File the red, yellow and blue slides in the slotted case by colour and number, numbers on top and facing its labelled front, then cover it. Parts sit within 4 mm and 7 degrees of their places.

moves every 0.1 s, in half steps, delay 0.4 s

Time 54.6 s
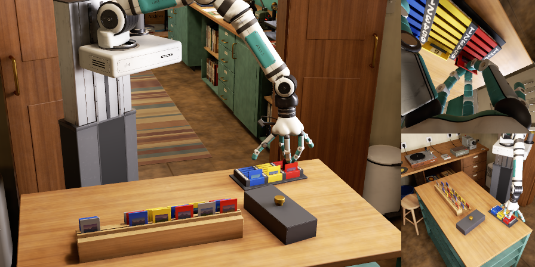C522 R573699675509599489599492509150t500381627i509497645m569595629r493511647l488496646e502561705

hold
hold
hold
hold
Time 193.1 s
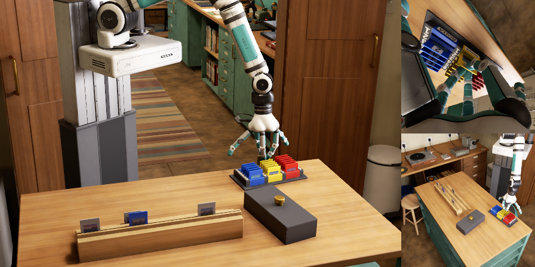C522 R553699681506599487599496512148t500381627i507497645m569595629r494508647l491496647e498550707

Ri503499500r498503500l497500500
Ri504499501l497500500
Rr499503500l497499500
Ri502500502r499502500l498500500
Ri501500501l499500500
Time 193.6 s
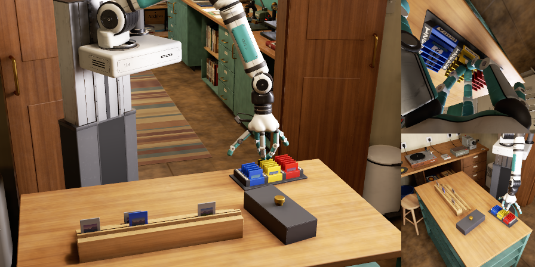C522 R553699681506599487599496512150t500381627i510497645m569595629r492510647l488495647e498550707

hold
hold
R498490499
R495480497
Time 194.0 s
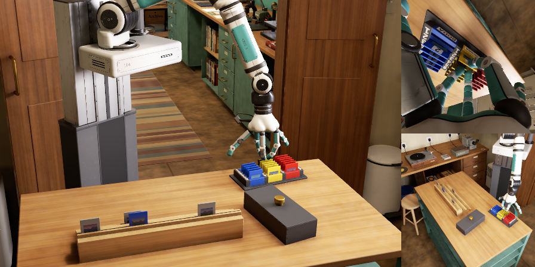C522 R553699681506599487599496512152t500381627i514496646m569595629r491513647l485495647e498550707

R483460485
R470442467
R448432440502502501500
R428434416504504502500
R420446406504504500500
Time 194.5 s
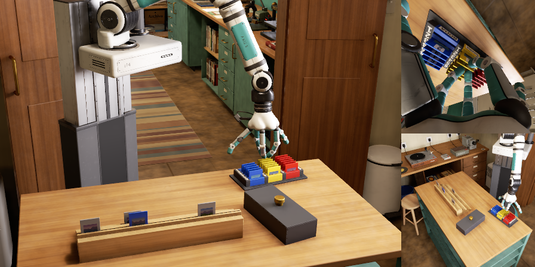C522 R551695680506599487599496512152t500381627i513496646m569595629r491513647l485495647e496546707

R418464405504504502500
R418482405504504502500
R419494403504504502500
R418500405
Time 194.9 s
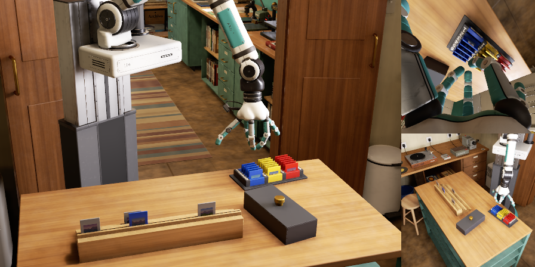C522 R540682666506599489599496510152t500381627i513496646m569595629r491513647l485495647e487537701

R418498405501504503500
R418498405502504501500
R417498404502504501500
R417498404504504502500
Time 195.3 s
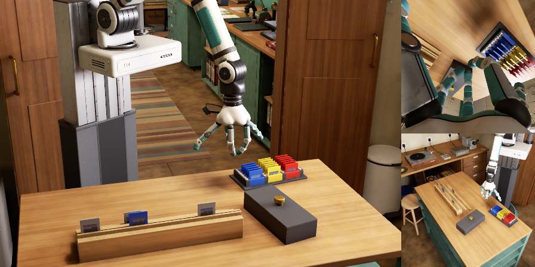C522 R523679644504600492600496508152t500381627i513496646m569595629r491513647l485495647e476534690

R418498405503504504500
R418498405501504503500
R418498405502504501500
R420498406502504501500
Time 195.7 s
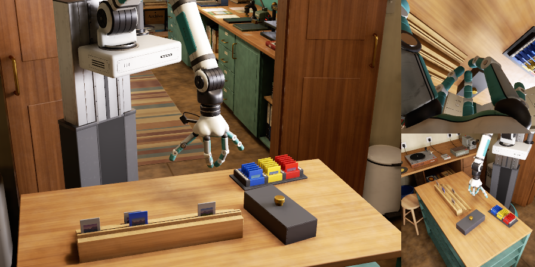C522 R503679620503600495600497504152t500381627i513496646m569595629r491513647l485495647e464537675

R420500406502504501500
R418500405501504503500
R418498405501504503500
R421498408502502501500
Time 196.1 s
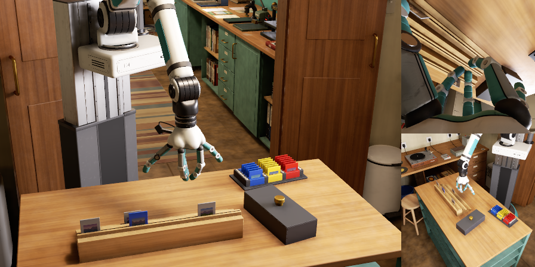C522 R487679601502600497600498502152t500381627i513496646m569595629r491513647l485495647e457541667

R424502412502502501500
R439512431501504503500
R458522454
R480532477
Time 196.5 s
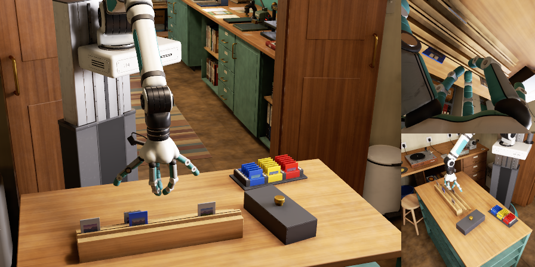C522 R470679579501600499600499499152t500381627i513496646m569595629r491513647l485495647e447551658

R496534495
R501524503
R501512503500500500500
R501504503
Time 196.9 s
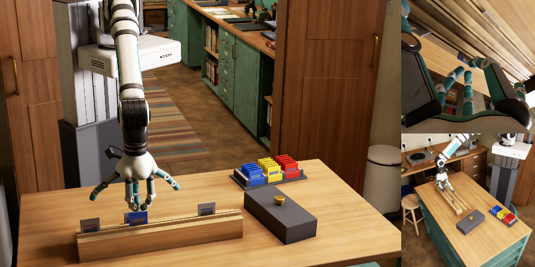C522 R458683565500600500600500497152t500381627i513496646m569595629r491513647l485495647e441565650

hold
hold
hold
hold
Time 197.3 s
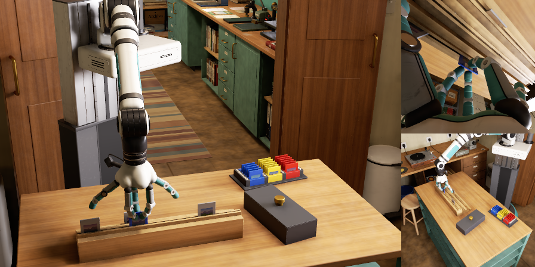C522 R458688564500600500600500498152t500381627i513496646m569595629r491513647l485495647e441570649

hold
R502498505
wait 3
Ri497501500r502498500l503501500
hold
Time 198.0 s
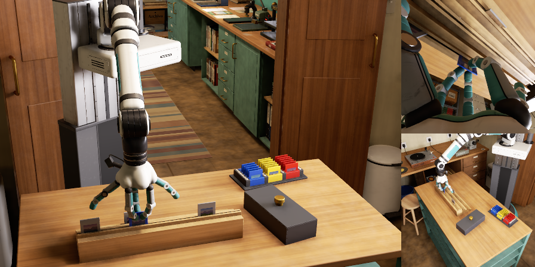C522 R458688565500600500600500498152t500381627i513496646m569595629r491513647l485495647e441570649

Rr502498500
Ri496501499r501497500l503501500
Ri495501498r501497500l503501499
Ri495501498r502497499l504501499
Ri495502498r503496498l504501498
Ri495502497r503496498l504502498
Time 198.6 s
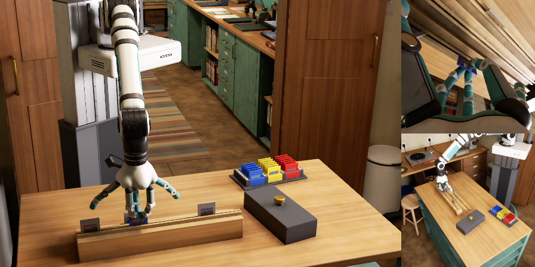C522 R458688565500600500600500498150t500381627i511497646m569595629r492511647l487496647e441570649

Ri494503496r503496498l505502498
Rr503495497
Rr503494497l505503498
Rl506503497
Rr502493497l506504497
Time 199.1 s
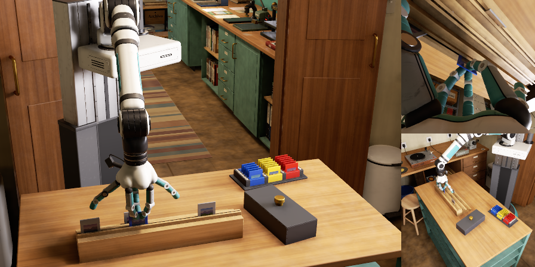C522 R458688565500600500600500498149t500381627i507498645m569595629r494509647l489496647e441570649

R499494502i494502496
R500488504
R500478504i495501497r503495497
R503470508i494501497
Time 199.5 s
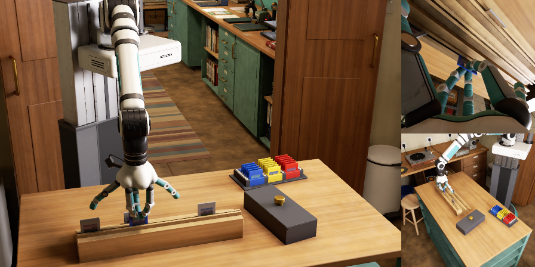C522 R458688565500600500600500498148t500381627i507498645m569595629r494509647l490497647e441570649

R517470524i494501496
R533476546498498499500
R552486574496496498500
R566492596
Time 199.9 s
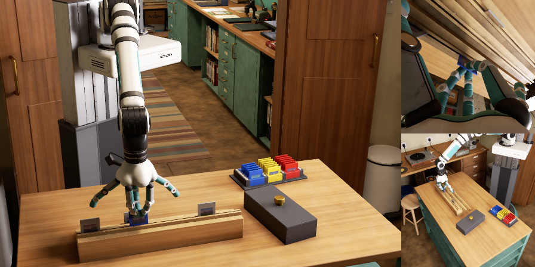C522 R458685565500600500600500498148t500381627i507498645m569595629r495509647l491497647e441567650

R574496605498498499500
R574498605496496498500
R573498604496496498500i495501497
R573496604496498498500
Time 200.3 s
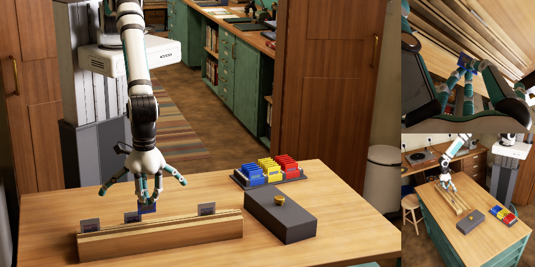C522 R465682574501600499600499499148t500381627i507498645m569595629r495509647l491497647e444557654

R574498602498498499500i495501498
R574498602498496499500
R573498604496496498500
R571498603497496496500i494501497
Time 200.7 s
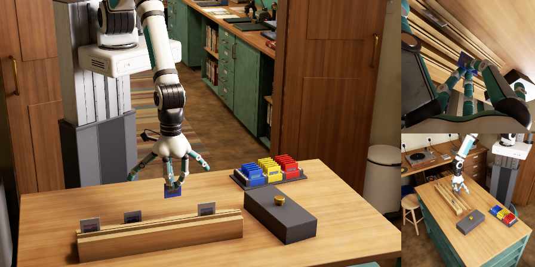C522 R481681598502600496600498501148t500381627i507498645m569595629r495509647l491497647e453544664

R571498603499496497500i494501496
R572498602498496499500
R574498602496498498500
R571500603496498498500
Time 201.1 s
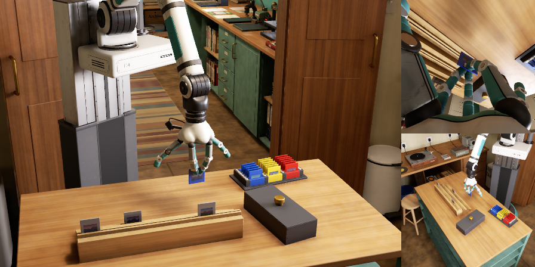C522 R498681621502600493600498503148t500381627i507498645m569595629r495509647l491497647e463536675

R571498603498496499500
R572502602499496497500
R567516597497496496500
R561532587
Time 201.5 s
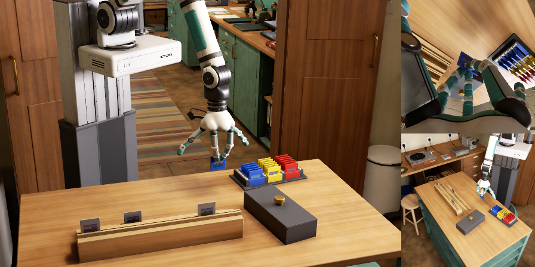C522 R516681646504599490600497506148t500381627i507498645m569595629r495509647l491497647e475532690

R543544562498498499500
R521550533
R505538512
R499518502
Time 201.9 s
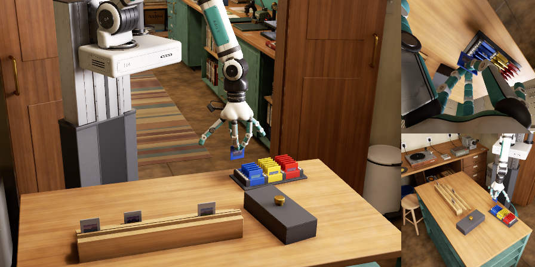C522 R532684669505599487600496509148t500381627i507498645m569595629r495509647l491497647e485535702

R496506500
hold
hold
hold
